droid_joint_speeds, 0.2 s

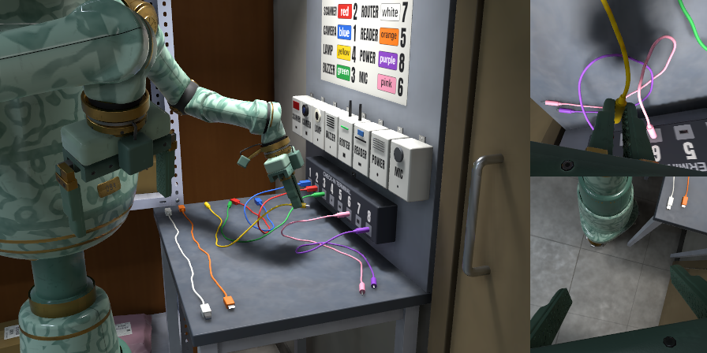R joints 75 59 -69 114 -114 116 -142, 358 -232 1165, -24 26 -93, 39 91 16, 110. L joints -13 52 -4 119 61 -86 58, 355 394 955, 36 5 -93, -11 99 0, 10. Torso joints 481. Base. Camera 766 -740 1394, -38 88 -30, 92 39 -2

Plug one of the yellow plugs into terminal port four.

[0.00, 0.00, 0.00, 0.01, 0.00, 0.00, 0.00, 0.00, -0.08, -0.03, 0.39, -0.56, 0.00, 0.10, 0.26, 1.00, 0.001, 0.000, 0.000, 0.00]
